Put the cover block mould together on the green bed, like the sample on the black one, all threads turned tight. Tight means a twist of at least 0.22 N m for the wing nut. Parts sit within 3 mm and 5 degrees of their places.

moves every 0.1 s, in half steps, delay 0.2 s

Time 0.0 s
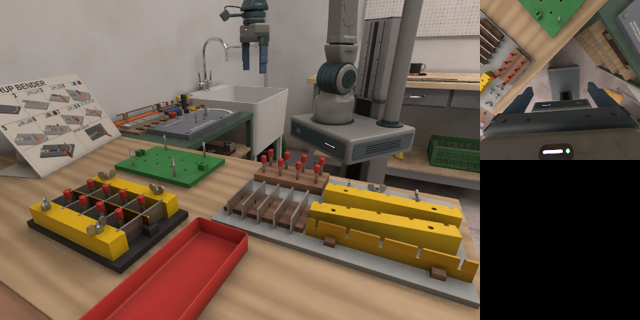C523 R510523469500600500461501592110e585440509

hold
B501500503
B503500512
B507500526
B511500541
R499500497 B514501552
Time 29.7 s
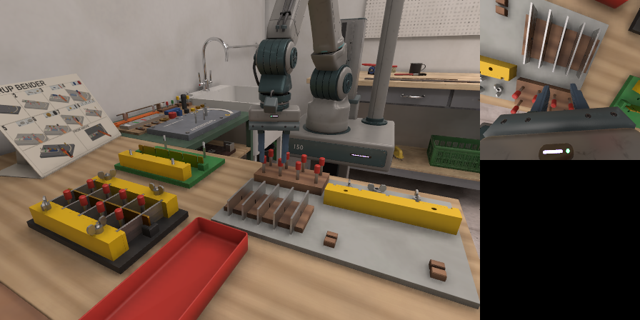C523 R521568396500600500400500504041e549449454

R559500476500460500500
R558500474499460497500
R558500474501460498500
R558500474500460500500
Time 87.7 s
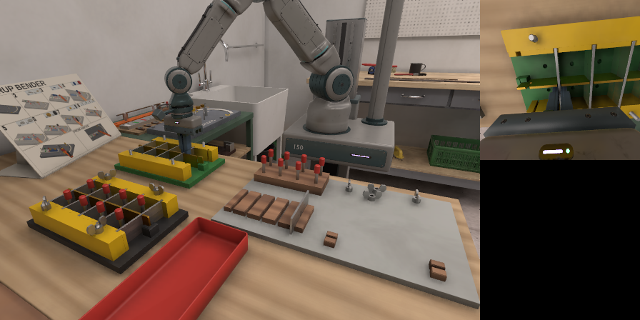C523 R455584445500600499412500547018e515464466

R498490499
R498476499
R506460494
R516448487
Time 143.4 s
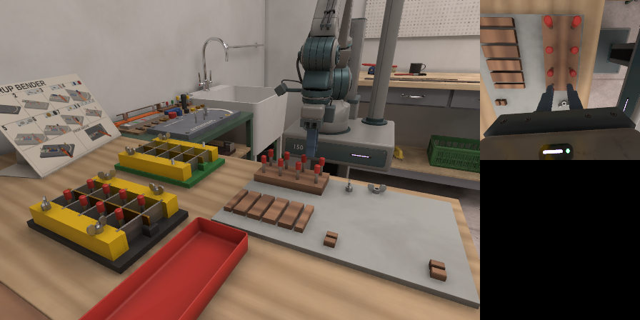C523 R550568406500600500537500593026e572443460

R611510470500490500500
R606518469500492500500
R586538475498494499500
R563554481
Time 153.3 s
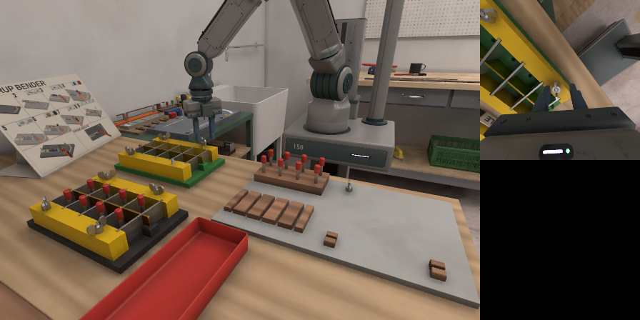C523 R469575459500600500588500548038e533456452

R545500496501480498500
R541500474501480498500
R526500457500478500500
R507500452500478500500
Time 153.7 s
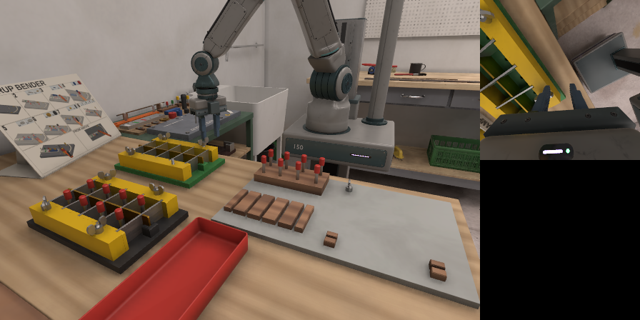C523 R475575462500600500580500560038e537453455

R481500464500478500500
R462500482498478499500
R449500505498478499500
R449500526500480500500
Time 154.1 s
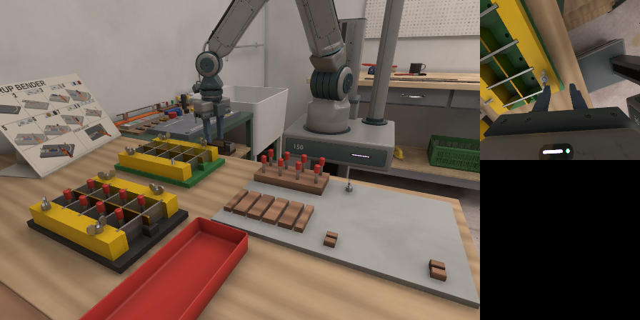C523 R475575455500600500570500572037e537454453

R460500546500480500500
R483500551500480500500
R510500543499480502500
R532500524500480500500
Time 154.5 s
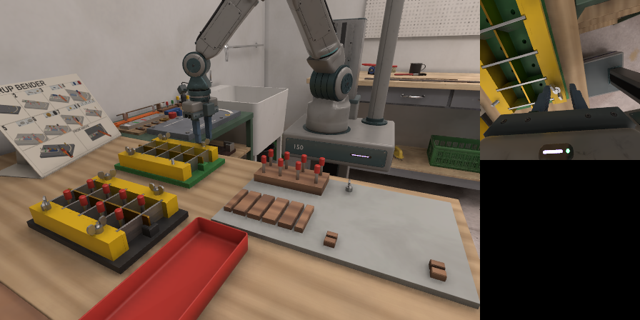C523 R467575460501600500558500581038e531456456

R547500505500480500500
R547500483500478500500
R538500465501478498500
R514500457501478498500
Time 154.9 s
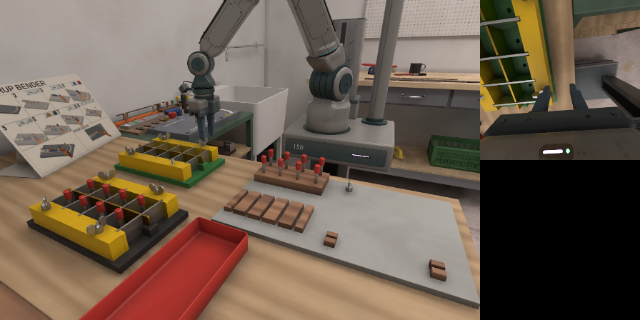C523 R472575464500600499546501589038e535452460

R484500463501478498500
R460500476500478500500
R444500494500480500500
R442500515500480500500
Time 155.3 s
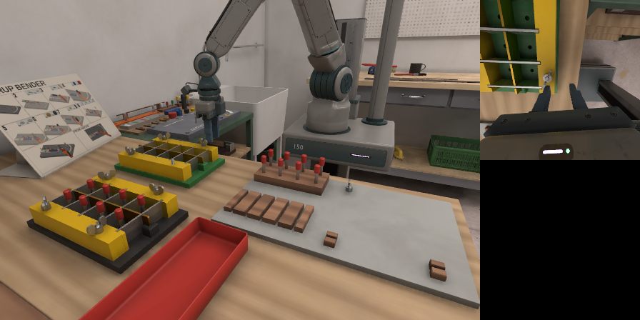C523 R474575457501600500532499595037e534453458

R454500534499480502500
R479500543499480502500
R509500542500480500500
R531500533500480500500
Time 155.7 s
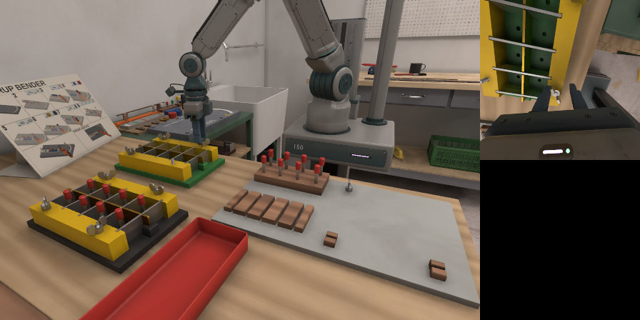C523 R464575460501600500517500598038e528456460

R546500514500478500500
R550500492500478500500
R540500471501478498500
R515500462501478498500
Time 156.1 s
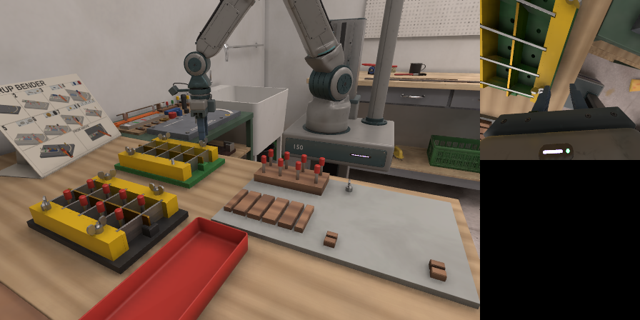C523 R470575465500600500503500600038e532453464

R486500460501478498500
R464500464500480500500
R444500480500480500500
R441500502500480500500
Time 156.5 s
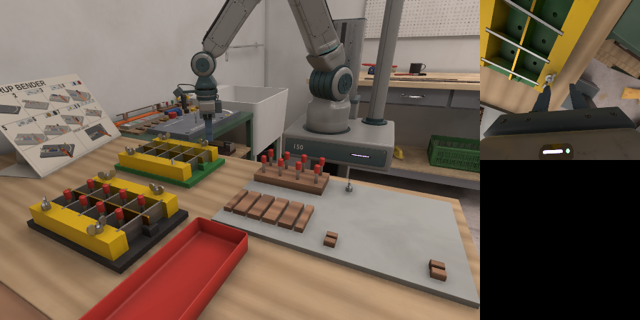C523 R471575458500600500488500599037e532454461

R453502524498478499500
R477500538500480500500
R504500541499480502500
R528500538500480500500
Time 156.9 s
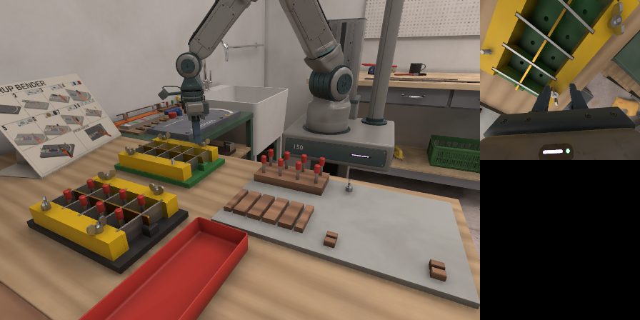C523 R462575459501600500473500596038e526457463

R547500524500478500500
R551500502500478500500
R540500479500478500500
R515500462501478498500
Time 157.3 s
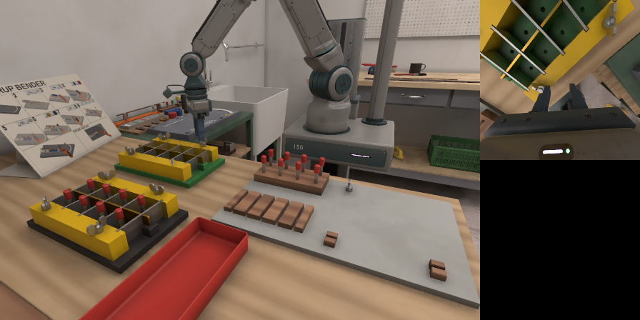C523 R467575465500600500459500591038e530453467

R490500453501478498500
R469500456501480498500
R452500471500480500500
R459504485500482500500
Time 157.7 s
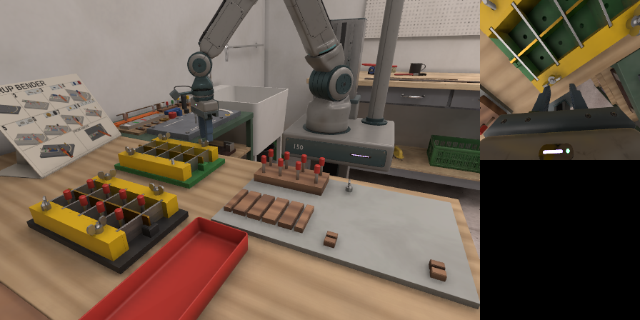C523 R469575458500600500446500584037e529454465

R503512495
R539516499
R533514500499500502500
R510510499
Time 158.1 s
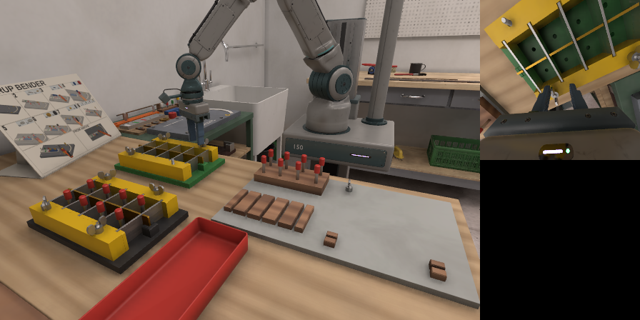C523 R466577455501600501438500578038e528455464

hold
R500500500
hold
hold
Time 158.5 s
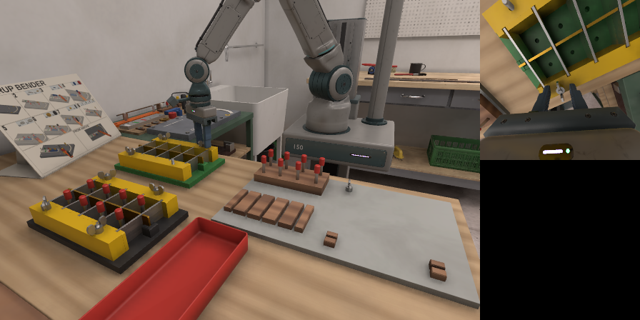C523 R468578455500600500437500578038e528455464

R500500500500500500462
hold
hold
hold
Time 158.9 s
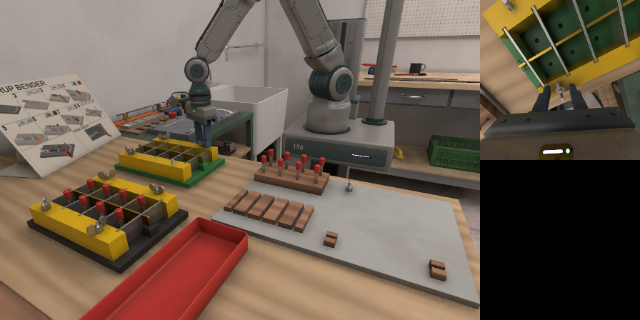C523 R468578455500600500438500578020e528455464

R501500498500514500500
R501500498500546500500
R501500498500576500500
R501500498500590500500
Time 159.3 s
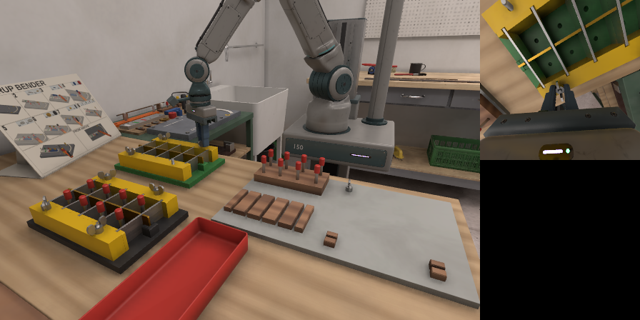C523 R468578455500600500443500582015e528455463

R500500500500592500500
R500500500500590500500
R500500500502590501500
R500500500502592501500
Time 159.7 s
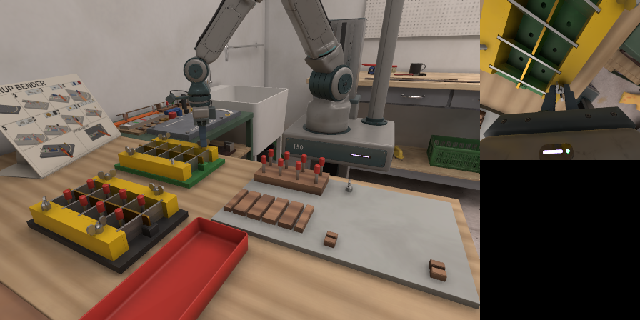C523 R468578455501600500502500600015e529456458

R500500500502592501500
R500500500500590500500
R500500500500590500500
R500498500500592500500
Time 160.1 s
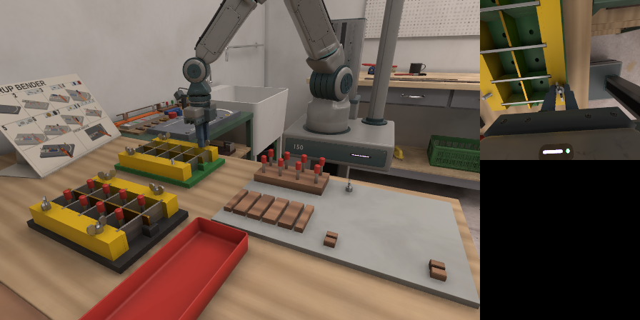C523 R468578455500600500561499579016e531458451

R500498500502584501500
R500500500500496500500
hold
hold
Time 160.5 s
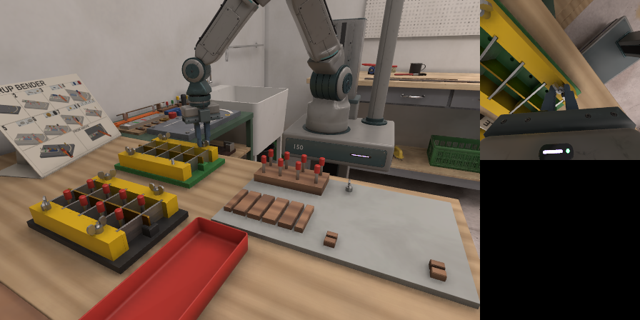C523 R468578455501600500594500535016e531459448

hold
hold
R500500500500500500511
hold
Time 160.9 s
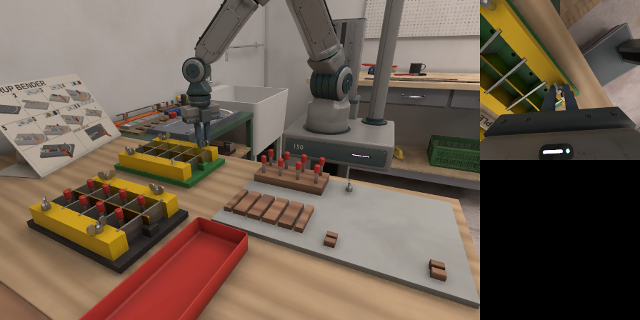C523 R468578455500600500586500551015e531459449

hold
R500488500
R500472500
R507456497500498500500
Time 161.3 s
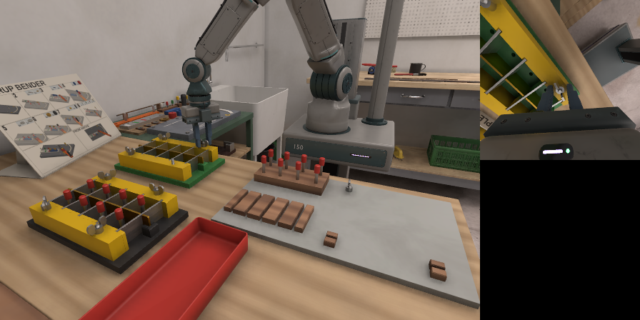C523 R468578455500600500586500551026e532458449

R518448490500496500500
R538454479500486500500
R557470468500474500500
R563486462501464498500
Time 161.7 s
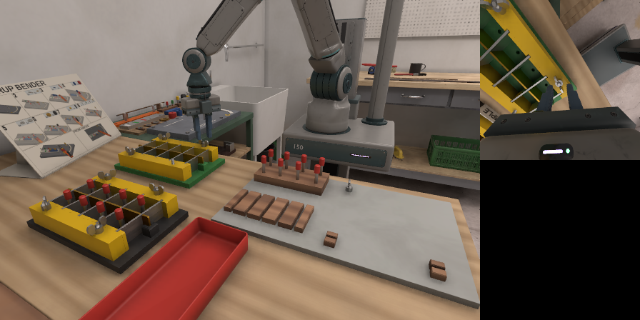C523 R470569453500600500585500552026e539453452

R559494465501462498500
R554498469500462500500
R554500469500460500500
R554502469500460500500
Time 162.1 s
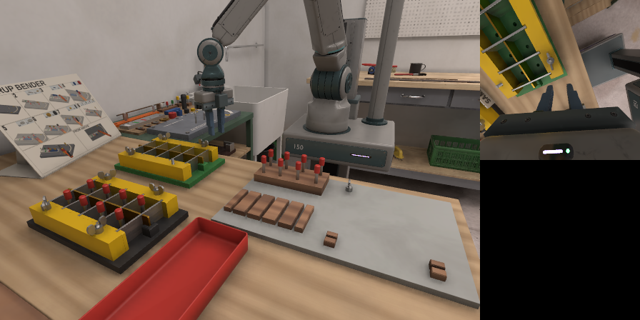C523 R483566446501600500570499572026e548448456

R554502469498460499500
R553502470498462499500
R553500470500462500500
R554502469501460498500
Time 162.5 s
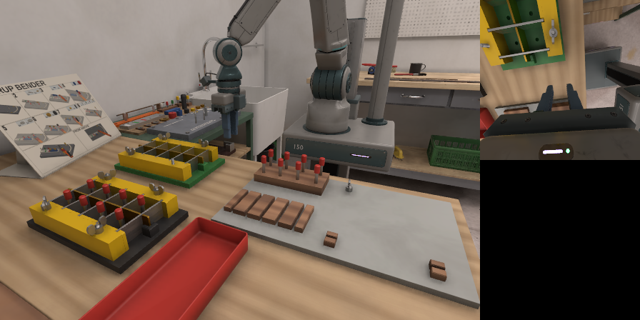C523 R494567440500600500547500588026e554446459

R554502469500460500500
R551502469500462500500
R554500469500462500500
R554500469499460497500
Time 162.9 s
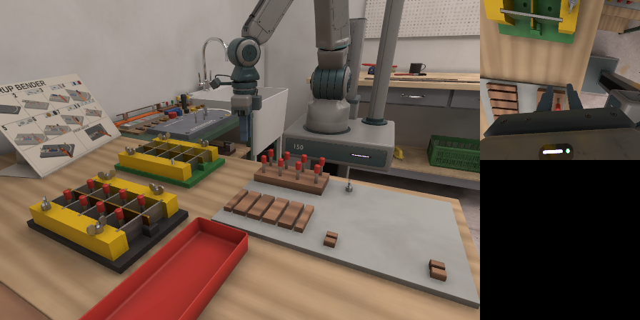C523 R505567434500600500520500598026e559444462

R554500469498460499500
R553502468500462500500
R554502469500462500500
R554502469500462500500
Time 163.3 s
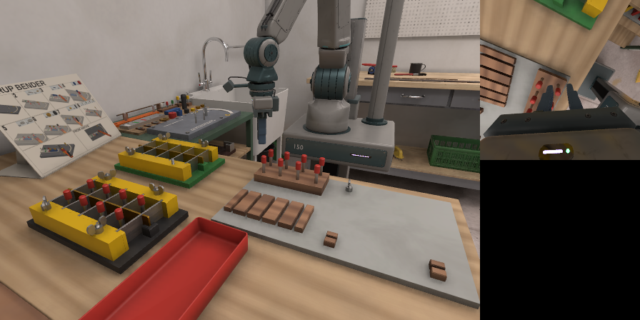C523 R516567428500600500493500600026e563443464

R553500470498460499500
R553500470500460500500
R553500468500460500500
R553502468501462498500
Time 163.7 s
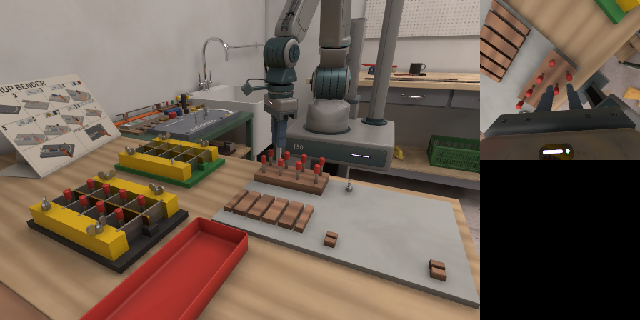C523 R527567422500600500465500594026e566442465

R554502469499462497500
R554502469498462499500
R553500470500460500500
R553500470500460500500
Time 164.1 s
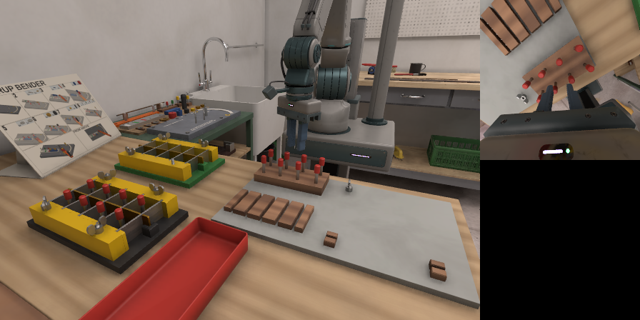C523 R539568415501600500441500581026e568442464

R553500468500462500500
R553502468498462499500
R554504469498460499500
R557508468500460500500
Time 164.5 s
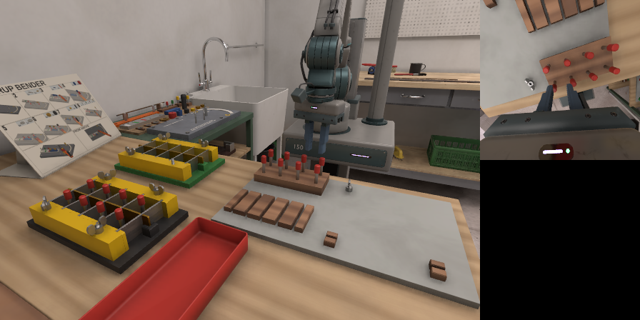C523 R550568409500600500421500561026e570442463

R558512466500462500500
R555530467500468500500
R550550471501478498500
R535558480501488498500
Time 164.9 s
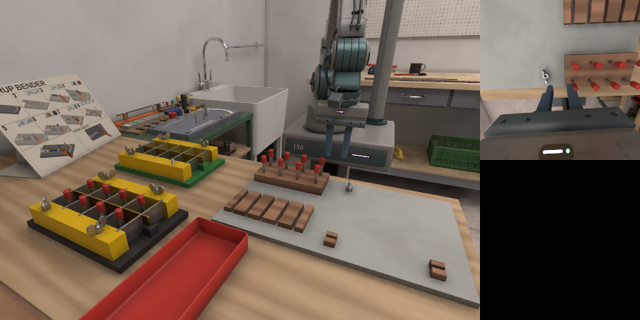C523 R561570402500600500407500537026e572444457

R515550491
R503532499
hold
R500504500
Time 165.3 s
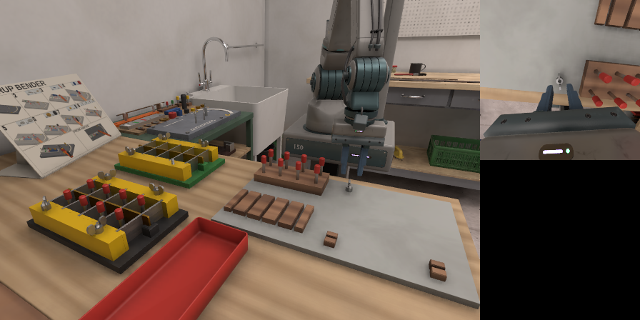C523 R567581399501600501405500530026e573448446

hold
hold
hold
hold
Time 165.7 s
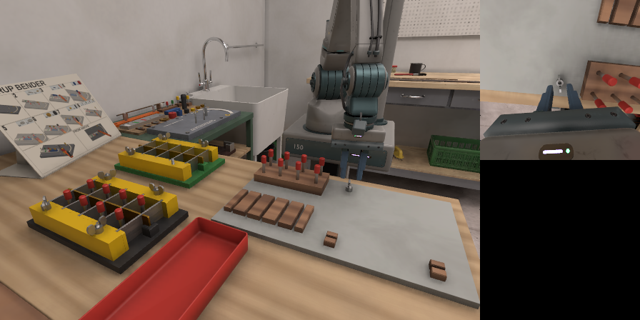C523 R567582399501600501405501530026e572448445

R500514500
R501528498499500502500
R501538498
R500538500497500501500
R497526501
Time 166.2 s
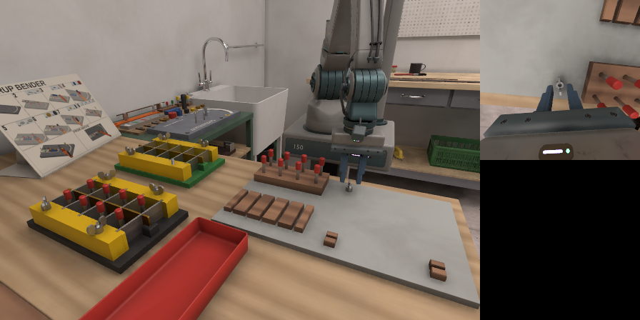C523 R568586399500600500405500530026e573450441

R498512499
hold
hold
hold
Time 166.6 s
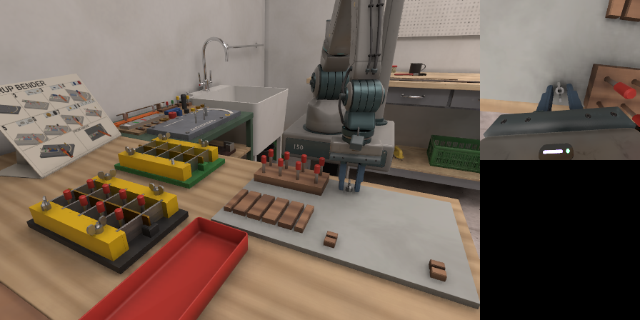C523 R568590399500600499405500530026e572452438

R500498500500500500473
hold
hold
hold
R500498500
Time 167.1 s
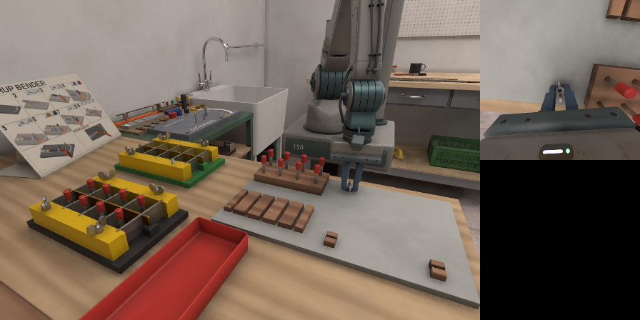C523 R568590399500600499405500530016e572452438

R499482502
R497462501
R489430502
R474408507
R446410513
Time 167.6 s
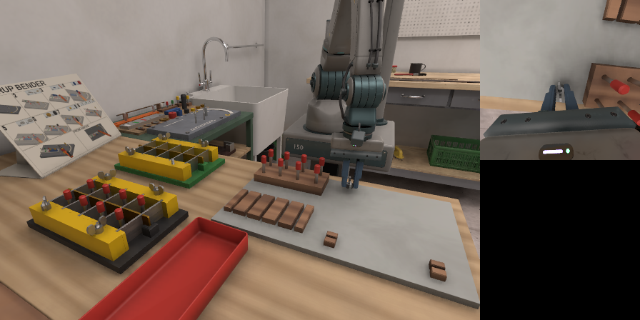C523 R567585399500600499405500530016e572448445

R419432518
R396462520
R386482523
R383492526
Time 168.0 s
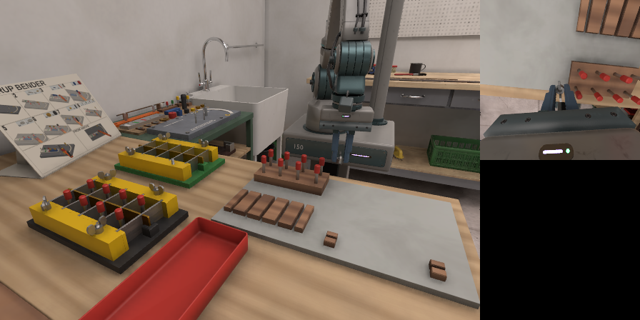C523 R555568401500600499405501530016e569443459

R383496526
R383496526
R383498526502500501500
R383496526
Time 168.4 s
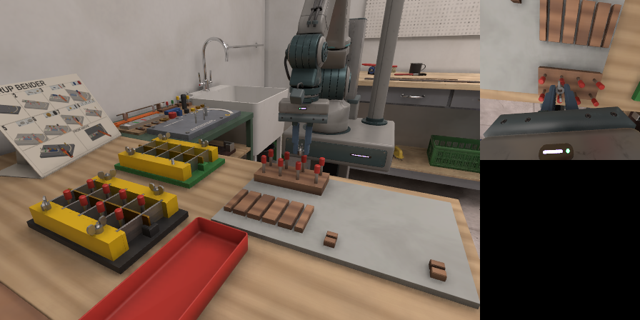C523 R531566406501600499405501530016e562444458

R382496523
R384496524e455518478
R383496526
R384496524
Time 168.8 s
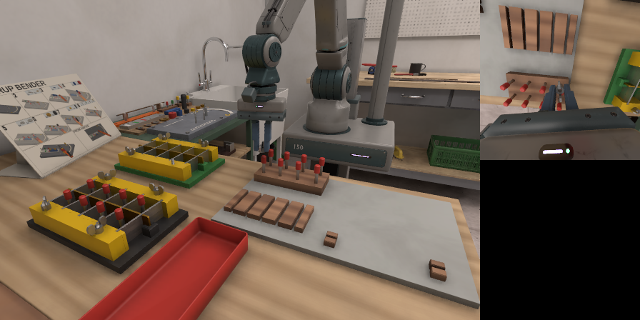C523 R506566411500600499405501530016e553448454

R383496526
R381496525
R383498526
R384500524
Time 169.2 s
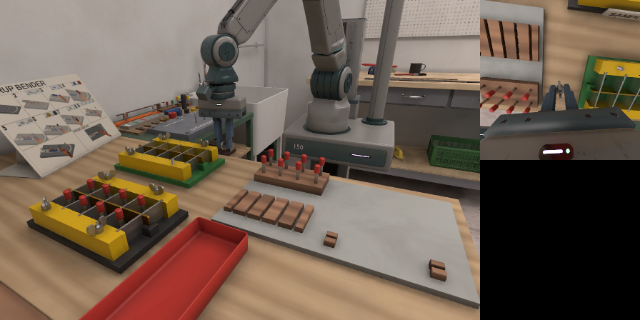C523 R482565416501600499405501530016e540453451

R386502523
R403512520
R425526515
R458536509
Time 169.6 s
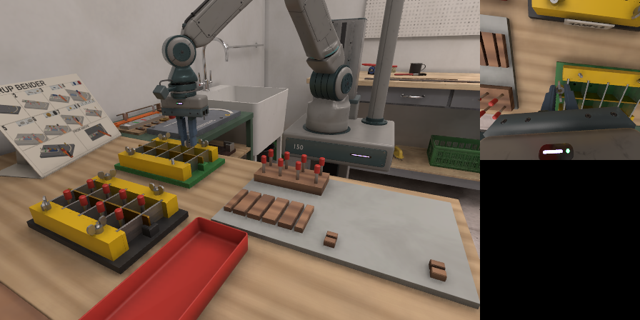C523 R458565420501600499405501530016e526461449

R484538502
R498526499
hold
hold
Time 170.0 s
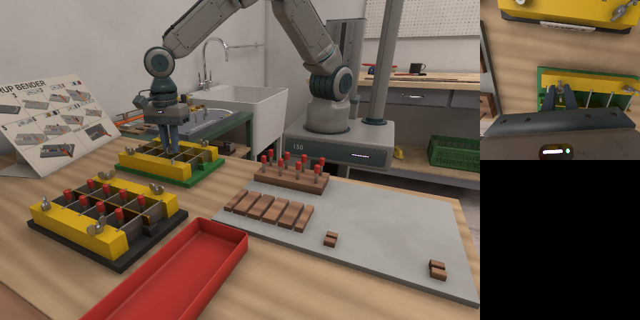C523 R451572422500600499405500530016e521466448

R502500501
hold
hold
hold
R501500498
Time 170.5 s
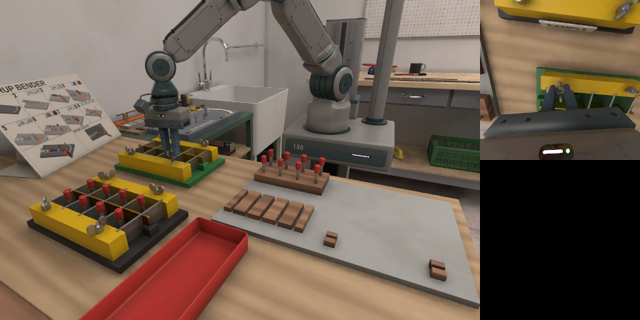C523 R451573422500600499405500530016e521466448

R499502497
R499506497
R501508498
R500510500
R500510500
R500512500
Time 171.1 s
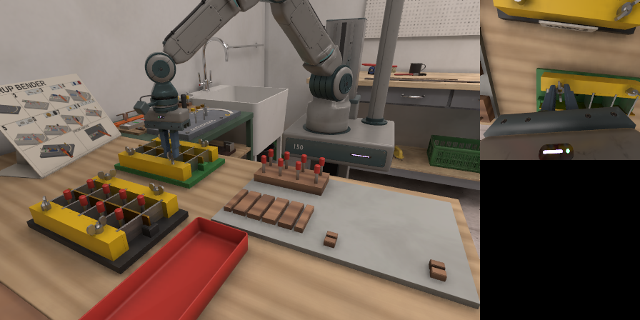C523 R451574421500600499405500530016e520467447

R500512500
R500512500
R500510500
hold
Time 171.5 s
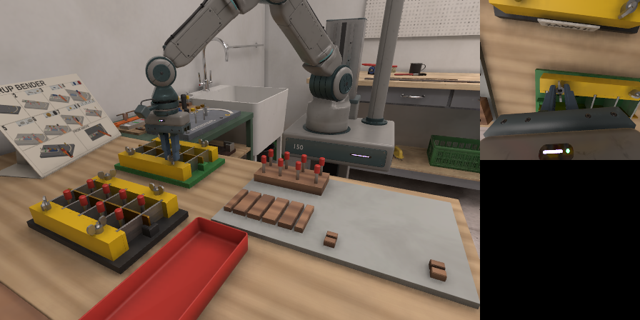C523 R451576421500600499405500530016e519468447

hold
R503504499501546498500
R503504499501594498500
R503502499500618500500
